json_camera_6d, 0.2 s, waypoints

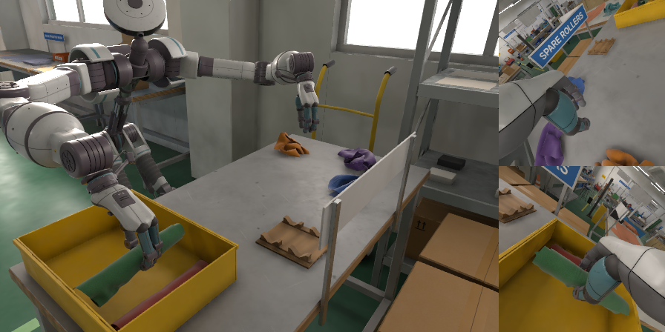R -239 200 809, 4 92 39, 77 22 -60, 34, tips 21 25 154, 31 79 155, 6 80 155. L 217 -157 1411, -1 91 42, -28 -41 87, 30, tips 21 -33 153, 29 -83 155, 6 -83 155. Base. Camera 1465, 1 -91 -42
{"right": {"position": [-0.239, 0.200, 0.809], "rotation": [0.637, -0.324, 0.700, 0.770, 0.221, -0.599], "gripper": 0.034, "thumb": [0.021, 0.025, 0.154], "index": [0.031, 0.079, 0.155], "middle": [0.006, 0.080, 0.155]}, "left": {"position": [0.217, -0.157, 1.411], "rotation": [-0.960, 0.114, -0.256, -0.280, -0.407, 0.869], "gripper": 0.030, "thumb": [0.021, -0.033, 0.153], "index": [0.029, -0.083, 0.155], "middle": [0.006, -0.083, 0.155]}, "base": [0.000, 0.000, 0.000]}

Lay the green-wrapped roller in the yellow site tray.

{"right": {"position": [-0.236, 0.217, 0.815], "rotation": [0.637, -0.320, 0.702, 0.769, 0.192, -0.610], "gripper": 0.019, "thumb": [0.024, 0.059, 0.145], "index": [0.030, 0.058, 0.148], "middle": [0.006, 0.069, 0.151]}, "left": {"position": [0.216, -0.156, 1.412], "rotation": [-0.960, 0.114, -0.256, -0.280, -0.408, 0.869], "gripper": 0.030, "thumb": [0.021, -0.033, 0.153], "index": [0.029, -0.083, 0.155], "middle": [0.006, -0.083, 0.155]}, "base": [0.000, 0.000, 0.000]}
